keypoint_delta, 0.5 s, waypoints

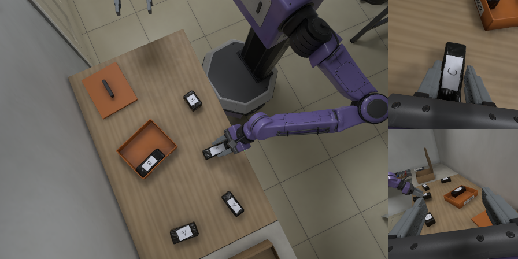R -199 826 561, 7 9 -99, -100 -2 -7, 94. L 100 1050 123, -61 74 -27, -40 0 92, 40. Base. Camera 1118, 0 98 18, 100 0 0

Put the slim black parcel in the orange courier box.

R499500500 L386454527505500473513501490 B500500500
